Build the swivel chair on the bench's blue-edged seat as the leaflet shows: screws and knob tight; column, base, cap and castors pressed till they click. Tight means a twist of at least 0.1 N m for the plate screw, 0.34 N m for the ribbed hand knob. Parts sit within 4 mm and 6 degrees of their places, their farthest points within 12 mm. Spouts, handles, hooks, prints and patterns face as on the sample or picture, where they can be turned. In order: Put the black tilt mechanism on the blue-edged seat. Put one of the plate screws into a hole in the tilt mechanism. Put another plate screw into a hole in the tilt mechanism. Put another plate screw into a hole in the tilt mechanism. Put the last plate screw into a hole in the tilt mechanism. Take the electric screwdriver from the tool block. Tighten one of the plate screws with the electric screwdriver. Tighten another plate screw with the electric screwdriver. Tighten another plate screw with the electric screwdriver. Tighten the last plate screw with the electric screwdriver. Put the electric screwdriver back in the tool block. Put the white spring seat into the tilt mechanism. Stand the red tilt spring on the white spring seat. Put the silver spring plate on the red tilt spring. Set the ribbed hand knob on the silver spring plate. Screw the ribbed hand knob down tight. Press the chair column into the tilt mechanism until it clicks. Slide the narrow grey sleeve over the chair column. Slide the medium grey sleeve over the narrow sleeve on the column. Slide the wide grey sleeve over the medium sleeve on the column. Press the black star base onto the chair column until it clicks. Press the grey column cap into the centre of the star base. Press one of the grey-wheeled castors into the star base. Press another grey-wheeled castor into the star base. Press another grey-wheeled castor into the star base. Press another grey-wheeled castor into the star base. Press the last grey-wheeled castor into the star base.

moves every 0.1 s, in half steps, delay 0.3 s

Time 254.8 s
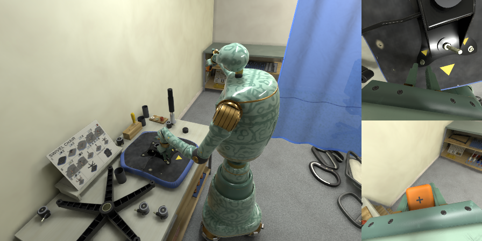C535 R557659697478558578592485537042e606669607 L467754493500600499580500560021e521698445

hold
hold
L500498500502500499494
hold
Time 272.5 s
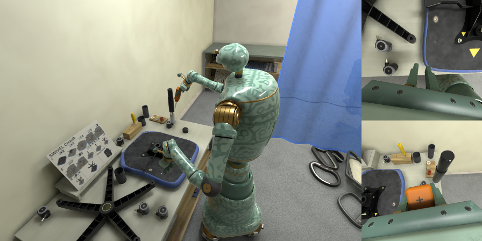C535 R483688614439576522525492596042e582677601 L470732447480597511560504580018e529690389

R458506381495474499500
R463506382494474497500e449516460
R465504381494474497500
R467504380494474497500
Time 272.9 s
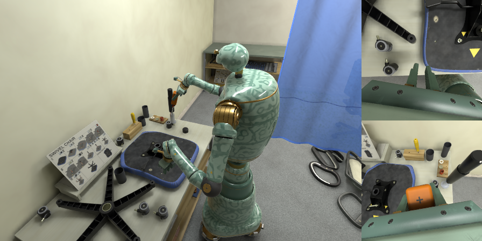C535 R476689594438577511510494599042e574679597 L470732447480597510560504580018e529690389

R471506380495476499500
R474506381495476499500
R478506379495476496500
R480506379497476495500
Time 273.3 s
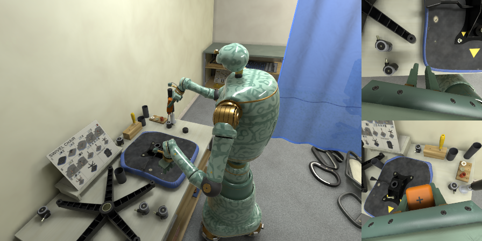C535 R468691569439579496491499600042e563682588 L470732447480597511560504580018e529690389

R485510379498476497500e458506441
R489512379498476497500
R495518380499478494500
R500522382500478493500
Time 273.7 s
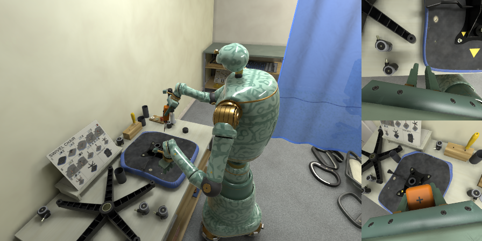C535 R463693543443581483474502596042e553682578 L470732447480597510560504580018e529690389

R505532386504476491500
R510544390508476490500
R515558399512476488500
R521570409515476486500
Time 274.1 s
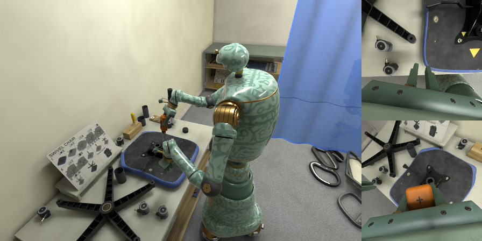C535 R461697517451583474458504591042e545683565 L470732447480597510560504580018e529690389

R520560435513480490500
R512530470507490496500
hold
hold
